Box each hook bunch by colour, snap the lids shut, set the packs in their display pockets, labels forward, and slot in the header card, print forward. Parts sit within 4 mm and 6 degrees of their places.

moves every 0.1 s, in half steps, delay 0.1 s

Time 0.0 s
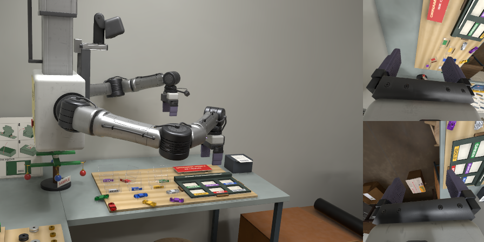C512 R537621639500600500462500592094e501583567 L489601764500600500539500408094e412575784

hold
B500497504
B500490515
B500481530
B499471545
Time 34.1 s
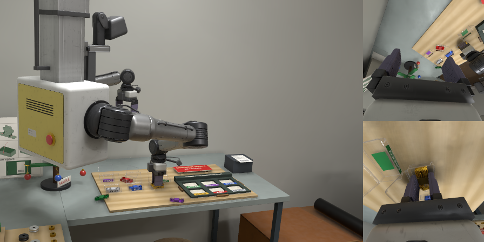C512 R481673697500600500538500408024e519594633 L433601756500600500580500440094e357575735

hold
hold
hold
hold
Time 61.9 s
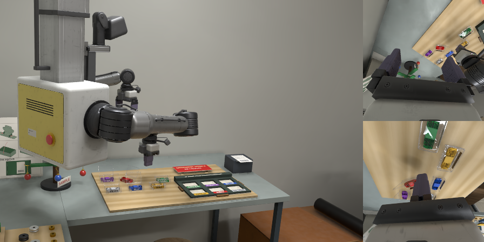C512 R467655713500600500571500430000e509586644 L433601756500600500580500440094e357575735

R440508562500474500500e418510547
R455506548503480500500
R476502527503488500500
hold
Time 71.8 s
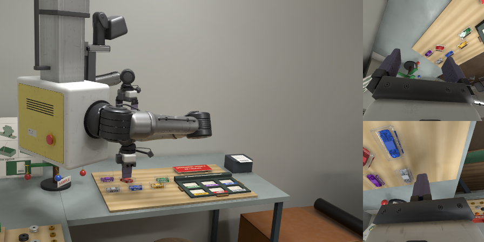C512 R450654663500600500539500408000e521584633 L434601756500600500580500440094e357575735

hold
hold
B500500507
B500500521
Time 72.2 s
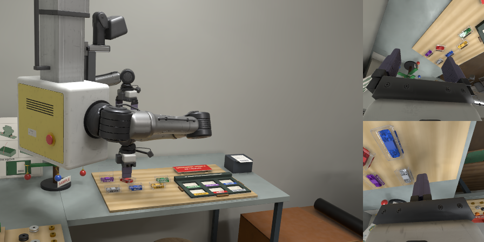C512 R449654664500600500539500408000e521584633 L433601756500600500580500440094e357575735

B500500537
B500500551
B500500562
B500500570
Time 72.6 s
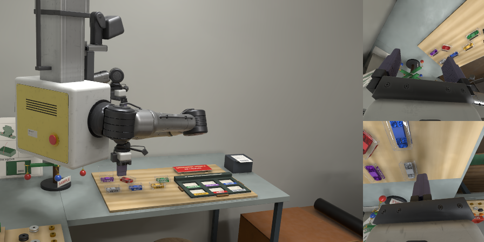C512 R442654669500600500550500413000e518584644 L415601759500600500586500449094e345575731

B500500575
B500500577
B500500575
B500500570
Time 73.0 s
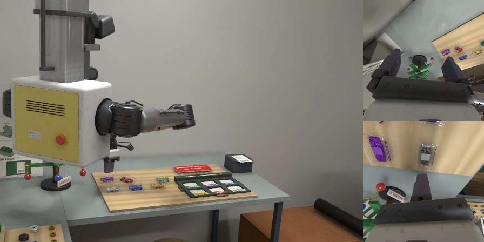C512 R425654676500600500567500426000e506584668 L381601759500600500595500469094e318575717

B500500562
B500500551
B500500537
B500500522
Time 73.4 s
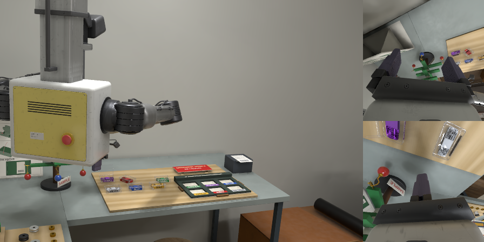C512 R412654680500600500578500438000e491584686 L354601753500600500599500485094e298575700

hold
hold
hold
hold
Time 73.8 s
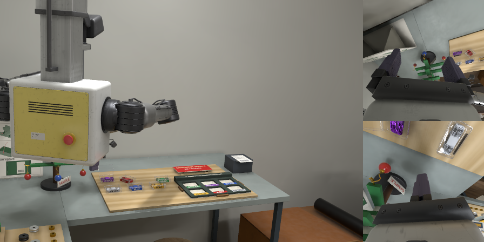C512 R410654680500600500580500440000e488584689 L350601752500600500599500487094e294575696

hold
hold
hold
R503492524500510500500
R504488552500520500500
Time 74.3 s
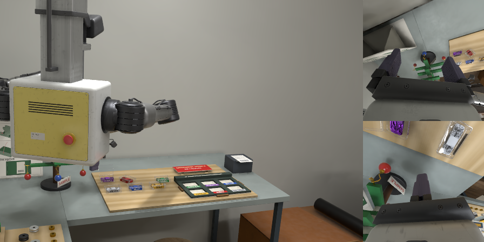C512 R410654680500600500580500440000e488584689 L350601752500600500599500487094e294575696

R507492579500530500500
R508504593500536500500
R509510599500538500500
R509512599500534500500
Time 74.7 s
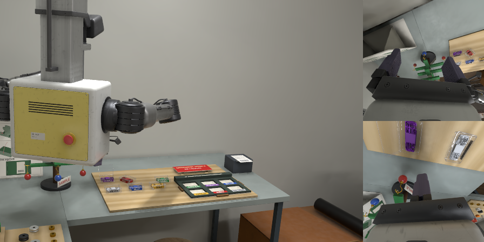C512 R411653694500600500567500426000e490583689 L350601752500600500599500487094e294575696

R510512597501532501500
R510514594503532500500e482506505
R508510582501528499500e478502507
R504508562500520500500
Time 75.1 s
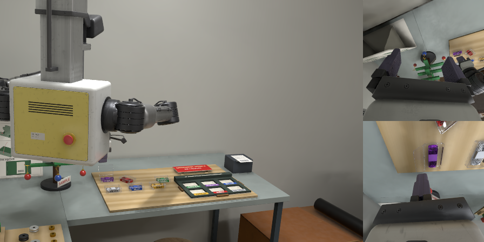C512 R414655714500600500547500412000e488585689 L350601752500600500599500487094e294575696

R502504534501512501500
hold
hold
hold
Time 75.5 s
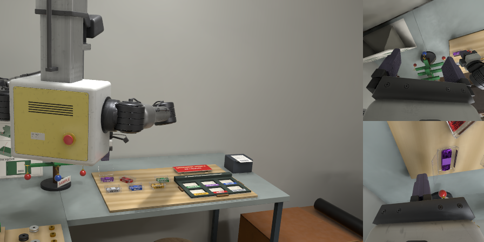C512 R414656723500600500538500407000e485586690 L350601752500600500599500487094e294575696

R499518501
R501534499499498499500
R506530484
R512510471
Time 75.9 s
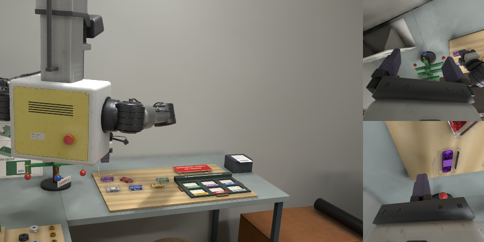C512 R414660722500600500538500408000e484588690 L350601752500600500599500487094e294575696

R518500462
R517498459
R516504458
R516512458
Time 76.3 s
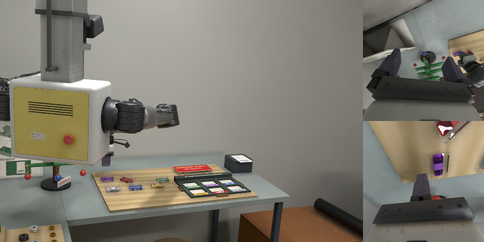C512 R417661716500600500539500408000e489589688 L350601752500600500599500487094e294575696

R515524462500500500500e518506492
R514532469
R509536478
R506536487
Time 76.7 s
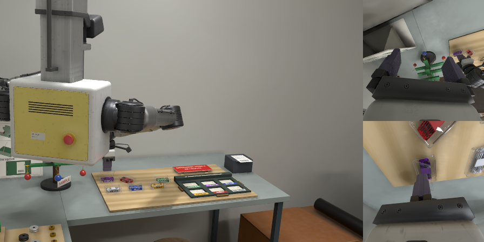C512 R420665708500600500539500408000e493590686 L350601752500600500599500487094e294575696

R502536494
R501538499
R500526500
hold
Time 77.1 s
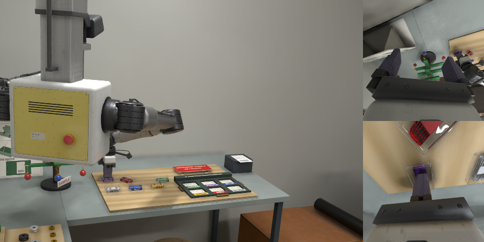C512 R421671706500600500539500408000e493594685 L351601752500600500599500487094e294575696

hold
R500496500
R500474500500500500540
R497462503500500500540
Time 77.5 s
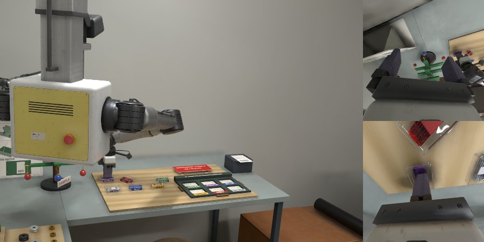C512 R421671706500600500539500408000e493594685 L350601752500600500599500487094e294575696

R498464509501500499540
R498480509500500500540
R497494503500500500540
R500500500500500500540
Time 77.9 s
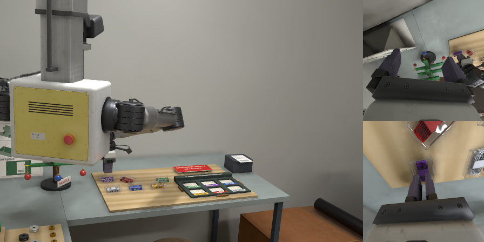C512 R420665707500600500539500408017e494591686 L350601752500600500599500487094e294575696

R501500499500500500540
R500500500500500500533
hold
hold
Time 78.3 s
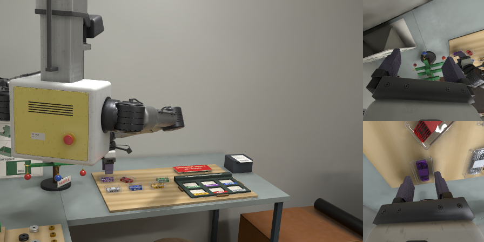C512 R421665707500600500539500408053e494591686 L350601752500600500599500487094e294575696

hold
hold
R500522500
R501542499500498500500
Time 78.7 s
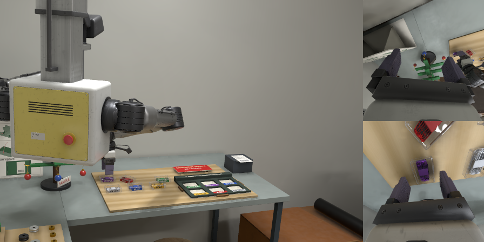C512 R420665707500600500539500408068e494591686 L350601752500600500599500487094e294575696

R500546497e494520498
R500532500
R501516501
R500506500
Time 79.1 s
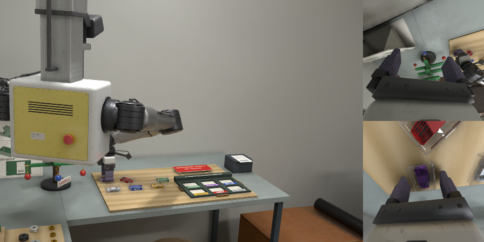C512 R420673707500600500540500408068e492595686 L350601752500600500599500487094e294575696

hold
R499500499500500500481
hold
hold
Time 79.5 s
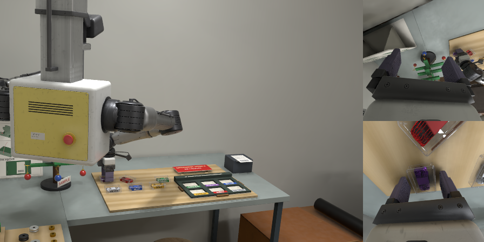C512 R420673707500600500539500408068e492595685 L350601752500600500599500487094e294575696

hold
hold
hold
R500496500
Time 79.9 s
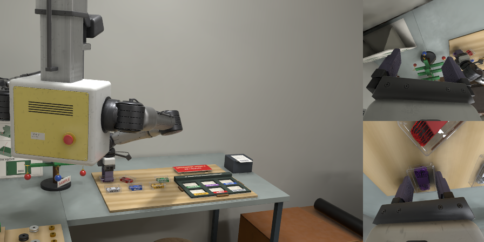C512 R420673707500600500539500408051e492595685 L350601752500600500599500487094e294575696

R501478501
R506460502500500500497
R536454505
R570460506
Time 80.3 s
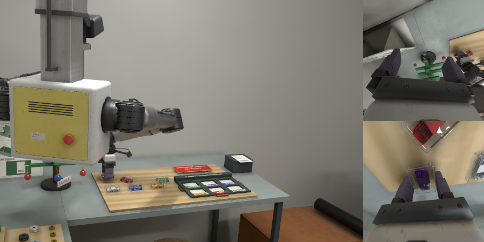C512 R421668707500600500540500408051e493593686 L350601752500600500599500487094e294575696

R598474507
R611488508e584474457
R614498508e581480451
R614500508500502500500e576484447
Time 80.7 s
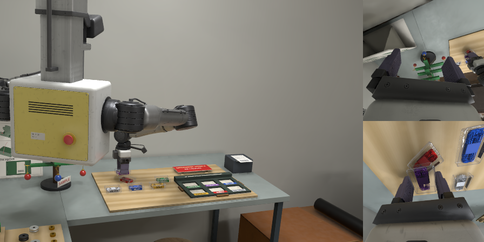C512 R441664709500600500540500408051e508587679 L350601752500600500599500487094e294575696

R615502509e570488445
R615502509e566486444
R615500509e562484443
R614500508e556486443
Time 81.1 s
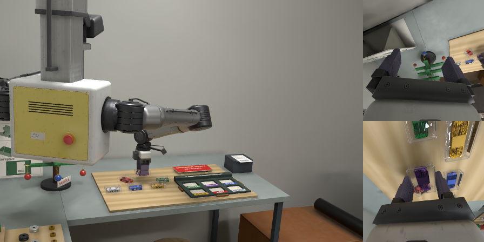C512 R465664711500600500539500408051e523584668 L350601752500600500599500487094e294575696

R615500509e548488446
R615500509
R615500509
R614500508
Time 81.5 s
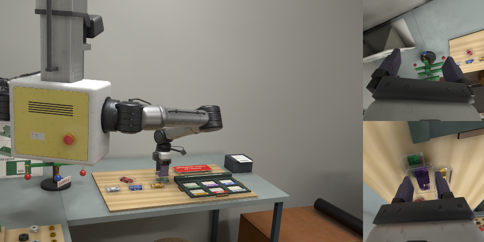C512 R489664712500600500539500408051e534582657 L350601752500600500599500487094e294575696

R612500509500502500500
R614500510
R615500509e517494472
R615500509
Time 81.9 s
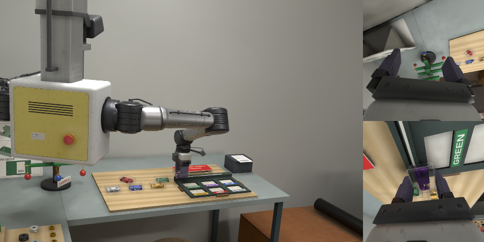C512 R512664714500600500538500408051e540582647 L350601752500600500599500487094e294575696

R614500510
R611504508
R598510507
R578520505
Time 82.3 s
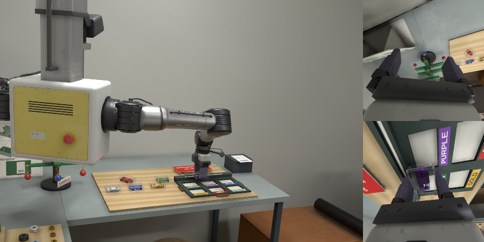C512 R535664716500600500538500408051e542582643 L350601752500600500599500487094e294575696

R544516505
R514506502
R501500501
hold
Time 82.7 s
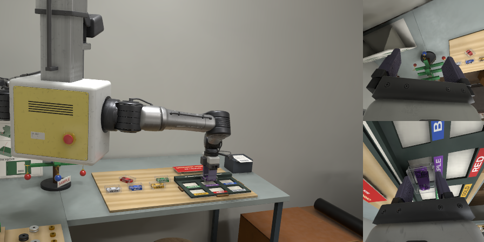C512 R543667717500600500538500408051e541584643 L350601752500600500599500487094e294575696

R500502500501500499500
R499514504504500493500
R500528506505498486500e494500513
R496524504503498487500e495500509
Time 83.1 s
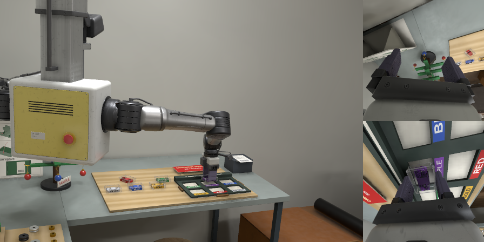C512 R544668717503600502538500408051e541584644 L350601752500600500599500487094e294575696

R494510500501500496500e499500501
R499506499499502504500
R503510500496500510500
R501510501496500510500
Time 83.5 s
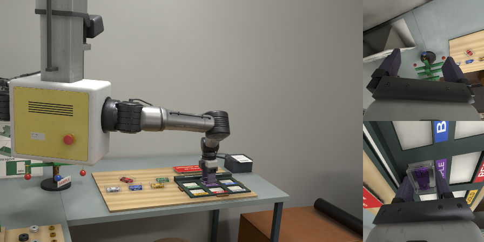C512 R543671717505600502538500408051e541585645 L350601752500600500599500487094e294575696

R501508501498500509500
hold
R500502500499500501500
hold
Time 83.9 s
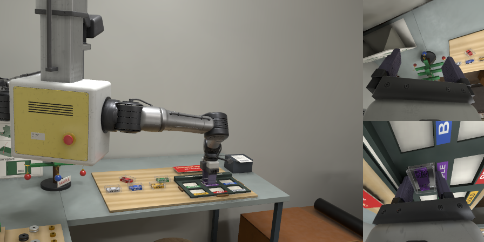C512 R543673718500600501538500408051e540587646 L350601752500600500599500487094e294575696

hold
R500502500499500501510
R500502500499500501508
hold
hold
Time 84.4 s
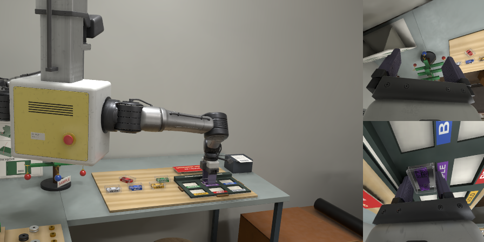C512 R543673718500600500538500408051e540587646 L350601752500600500599500487094e294575696

hold
hold
R500496500
R500476500
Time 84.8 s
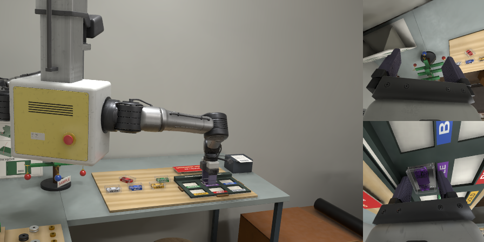C512 R543673718500600500538500408059e539587646 L350601752500600500599500487094e294575696

R494456498
R467448486
R433456476500500500508
R403476467e513476479
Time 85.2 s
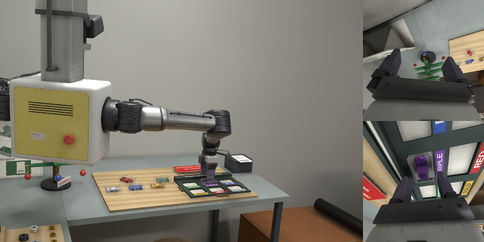C512 R539665716500600500538500408059e542583643 L351601752500600500599500487094e294575696

R389492463e506484490
R384502461e501494499
R386504460e498498506
R386506460
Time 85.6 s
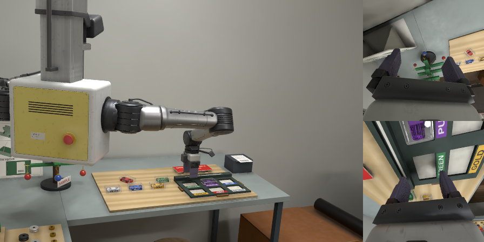C512 R517663708500600500538500408067e544580640 L350601752500600500599500487094e294575696

R386504460
R386506460
R386504460
R386504460e474508544
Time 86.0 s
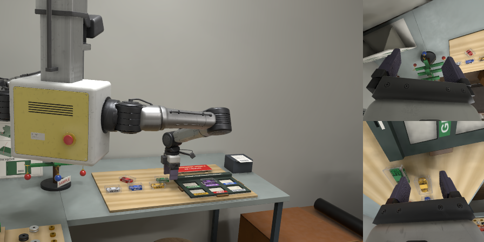C512 R493664700500600500538500408067e542581644 L350601752500600500599500487094e294575696

R386504460
R386504463
R389504463
R405504466
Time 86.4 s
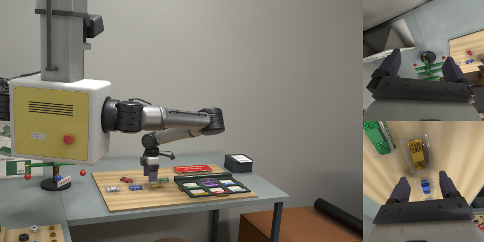C512 R470664692500600500538500408067e536584654 L350601752500600500599500487094e294575696

R426502475
R459502485
R486500495
hold
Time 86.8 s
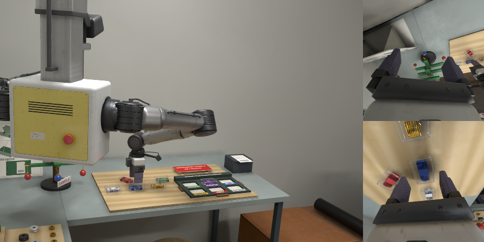C512 R457665687500600500538500408067e528588662 L350601752500600500599500487094e294575696

hold
R500522500
R500542500e488518508
R499546499
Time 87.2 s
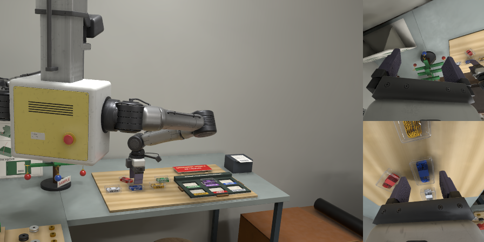C512 R457668687500600500538500408067e528588662 L350601752500600500599500487094e294575696

R500532500
R501516501
hold
R500500500
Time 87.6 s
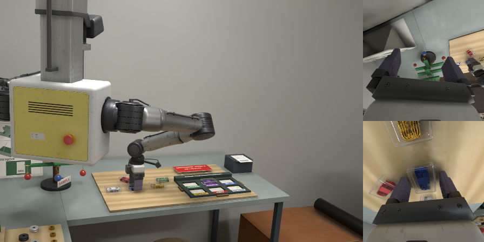C512 R457673687500600500538500408067e527592663 L350601752500600500599500487094e294575696

R499500499500498500481
hold
hold
hold
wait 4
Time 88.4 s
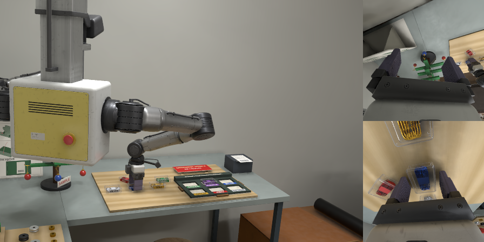C512 R457673687500600500539500408067e526592663 L350601752500600500599500487094e294575696

hold
hold
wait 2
R500496500
R500478500
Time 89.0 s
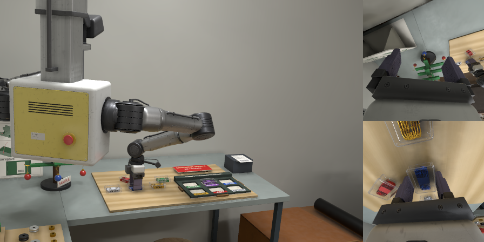C512 R457673687500600500539500408051e526592663 L350601752500600500599500487094e294575696

R506460502
R536454513
R571460526
R597474535500502500500
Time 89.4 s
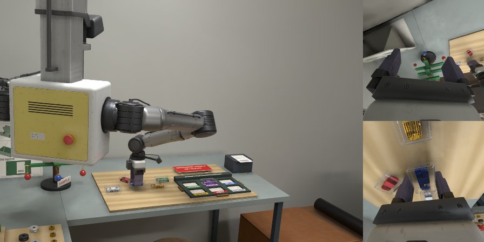C512 R459667688500600500539500408051e529588661 L350601752500600500599500487094e294575696

R608490538
R611498540
R611500540e529482456
R611500540e523484462
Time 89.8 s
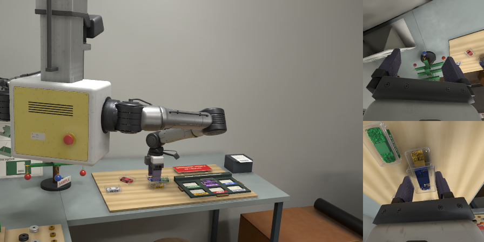C512 R480664696500600500539500408051e538583650 L350601752500600500599500487094e294575696

R613500542e519490466
R611500540e513494477
R611500540
R613500542
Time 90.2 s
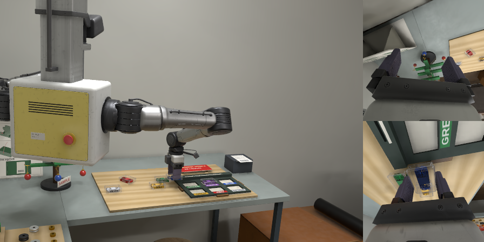C512 R503664704500600500539500408051e542580643 L350601752500600500599500487094e294575696

R613500542
R611500540
R610500539
R610500542e487504523
